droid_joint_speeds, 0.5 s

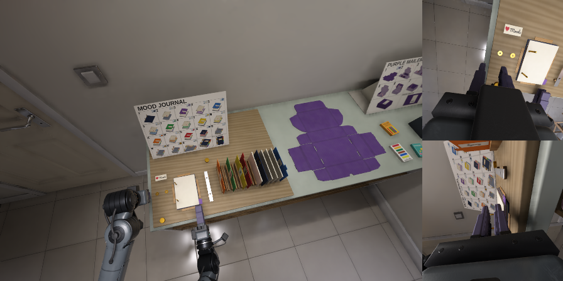R joints -9 -3 -70 56 65 22 -69, 318 55 853, 98 21 -6, -4 -10 -99, 13. L joints -21 6 -3 125 20 -90 -2, 354 279 946, 25 5 -97, 21 -98 0, 30. Torso joints 574. Base. Head 0 62. Camera 224 0 1688, 47 0 -88, 0 -100 0

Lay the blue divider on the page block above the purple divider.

[0.11, 0.53, -0.21, 0.45, 0.14, -0.20, -0.47, 0.86, 0.00, 0.00, 0.00, 0.00, 0.00, 0.00, 0.00, 0.68, 0.002, 0.000, 0.000, 0.000, 0.00, 0.00]
